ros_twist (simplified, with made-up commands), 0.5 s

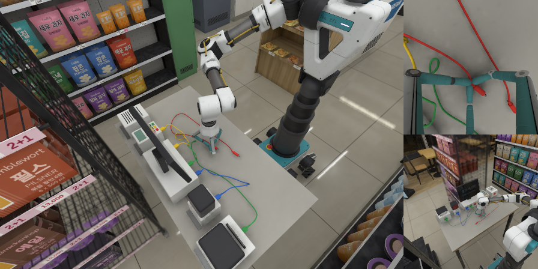R 544 -97 -15, 0 -1 -100, -63 78 0, 1, tips 0 -5 165, 7 5 166, -7 1 165. Base. Camera 831 341 801, -30 -52 -80, -82 56 -6

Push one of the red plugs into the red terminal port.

twist: {linear: {x: 0.024, y: -0.008, z: 0.063}, angular: {x: 0.00, y: -0.03, z: -0.91}}
gripper: {position: 0.000}
thumb: {thumb_x: 0.000, thumb_y: -0.005, thumb_z: 0.002}
index: {index_x: 0.006, index_y: 0.004, index_z: 0.002}
middle: {middle_x: -0.004, middle_y: 0.002, middle_z: 0.003}
cmd_vel: {linear: {x: 0.000, y: 0.000}, angular: {z: 0.000}}
